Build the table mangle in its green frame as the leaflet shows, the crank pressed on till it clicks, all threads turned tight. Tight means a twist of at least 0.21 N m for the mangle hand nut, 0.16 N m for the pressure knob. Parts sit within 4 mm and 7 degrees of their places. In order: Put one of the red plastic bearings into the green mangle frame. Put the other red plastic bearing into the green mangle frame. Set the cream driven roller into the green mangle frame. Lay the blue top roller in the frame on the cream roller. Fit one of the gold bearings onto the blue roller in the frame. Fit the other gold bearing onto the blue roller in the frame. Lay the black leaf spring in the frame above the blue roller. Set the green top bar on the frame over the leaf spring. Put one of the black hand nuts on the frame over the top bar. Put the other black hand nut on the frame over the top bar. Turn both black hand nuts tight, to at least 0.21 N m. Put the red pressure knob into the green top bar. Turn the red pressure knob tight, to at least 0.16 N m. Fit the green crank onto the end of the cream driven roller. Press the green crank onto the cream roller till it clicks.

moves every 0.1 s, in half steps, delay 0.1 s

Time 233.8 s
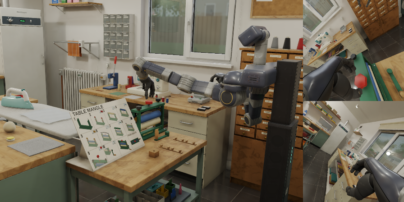C513 R618590791468581549455442568040t515519624i524574625m506574625r490541566l478539559e674634733 L501597715500600500459500409054t515488624i524419625m506419625r491460566l478461559e553568665

hold
hold
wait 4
R488508484503488496500m500501500 L500496474504488501500
R474516472507476495500 L498494449510478504500e537528532
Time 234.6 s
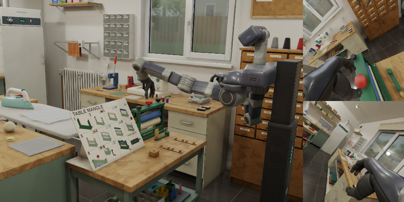C513 R618590791468581549455442568040t515519624i524574625m506574625r490541566l478539559e674634733 L501597715500600500459500409054t515488624i524419625m506419625r491460566l478461559e553568665

R467520463509468493500 L498494435511472506500
R464522460509466491500 L499496431511468506500
R462522460507466491500 L497496429512466504500
R459524461507464491500e502510488 L497496429512466504500
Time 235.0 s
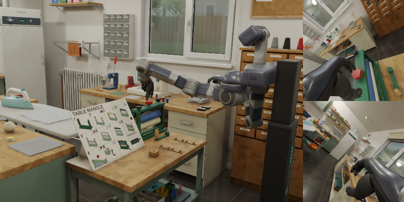C513 R611594784462580546439441553040t515519624i524574625m506575625r490541566l478539559e674638727 L500596704496600508478507403054t515488624i524419625m506419625r491460566l478461559e562575672

R461524462509464491500e502510490 L497496431511466506500e521518511
R464524460509464491500e500508490 L497494431511468506500e519512509
R462522460509464491500 L497494431513468506500
R461522462507466491500 L497496429513466506500
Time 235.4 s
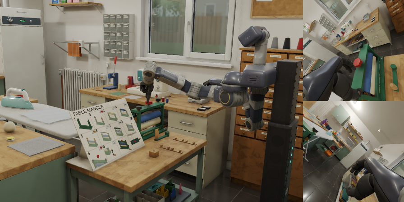C513 R602600776456581540423443530040t515519624i524574625m506575625r490541566l478539559e674640724 L499595689488598516503516401054t515488624i524419625m506419625r491460566l478461559e567579674

R461524462507466491500 L497496431511466506500
R461524462507464491500 L497496431511466506500
R462524460509464491500 L496494433512468504500e502506500
R461524462509466491500 L496494433514468504500e500498500
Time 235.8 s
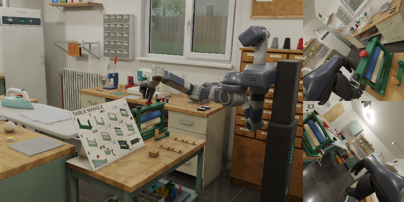C513 R593605767452582533415448505040t515519624i524574625m506575625r490541566l478539559e673640724 L498594674479595521527526407054t515488624i524419625m506419625r491460566l478461559e569583675

R461524462507466491500 L497496431513466506500e502502500
R461522462507464491500 L499496431511466506500e498504498
R461522462509464491500 L498496433511468506500e496504497
R461522462509466491500 L496496433513466506500e496502497
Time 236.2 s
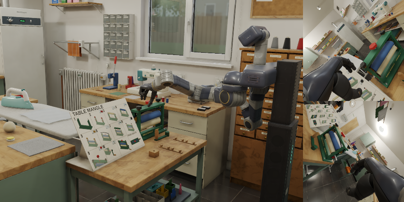C513 R584611759450583525414454479040t515519624i524574625m506575625r490541566l478539559e672639727 L497593660470592524547536420054t515488624i524419625m506419625r491460566l478461559e569583675

R461522462507466491500 L496496433513466506500e496500497
R461524462507464491500 L498496433511466506500e495500495
R461524462509464493500 L498496433511466506500e496500497
R459524461509466493500 L498496433513466506500
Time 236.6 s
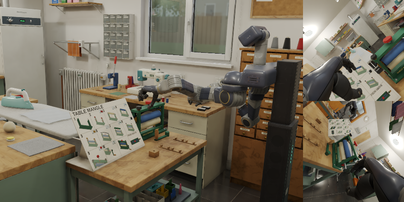C513 R576616750450585517420463454040t515519624i524574625m506575625r490541566l478539559e669636732 L495592646459588524563546438054t515488624i524419625m506419625r491460566l478461559e568583674

R459522461507466491500 L496494433513466506500
R461522462507466491500 L496496433512468504500
R461522462509464491500 L496496435511468506500e491494495
R459524461509464491500 L498496437511468506500e494492497
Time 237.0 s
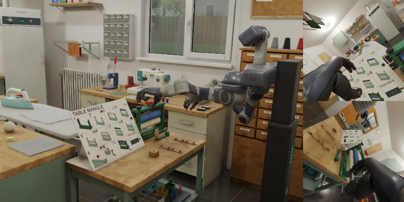C513 R567622742452587510433471432040t515519624i524574625m506575625r490541566l478539559e663631738 L494591631450584521574554460054t515488624i524419625m506419625r491460566l478461559e566583673

R459524461509466491500 L499496453510476504500
R461522462509466491500
R461522462507466491500
R461524462507466491500 L502500498
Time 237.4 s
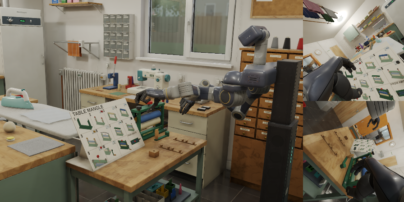C513 R558627734457590504452481415040t515519624i524574625m506575625r490541566l478539559e654625744 L494590622444581517578558477054t515488624i524419625m506419625r491460566l478461559e565582673

R459524461509464493500
R460522459509464493500e437462512
R459522461509466491500
R461522462509466491500
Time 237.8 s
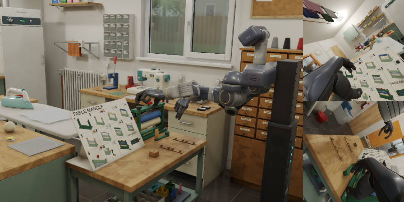C513 R549633725462593499475489404040t515519624i524574625m506575625r490541566l478539559e641618747 L494590622445581517578558477054t515488624i524419625m506419625r491460566l478461559e565582672

R462522460507466491500
R459524461507466491500
R459522461509466491500
R461522462509466491500
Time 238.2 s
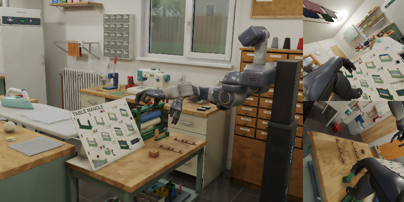C513 R540638717470595496501496400040t515519624i524574625m506575625r490541566l478539559e625609745 L494590622445581517578558477054t515488624i524419625m506419625r491460566l478461559e565582672

R474516472507474495500
R490506488
hold
R504498501
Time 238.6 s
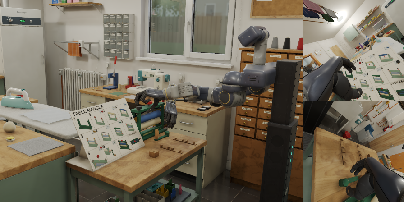C513 R534642711475597495519500402040t515519624i524574625m506575625r490541566l478539559e613603739 L493591622445582517578558477054t515488624i524419625m506419625r491460566l478461559e565582672

hold
hold
hold
R504500503 L500498500
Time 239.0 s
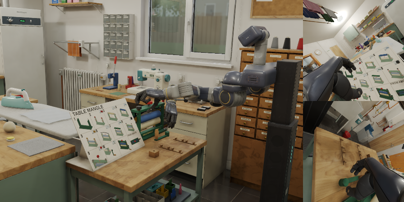C513 R534642711474597495518500402040t515519624i524574625m506575625r490541566l478539559e614603739 L494590622445581517578558477054t515488624i524419625m506419625r491460566l478461559e565582672

L502498502
hold
R502498498
hold
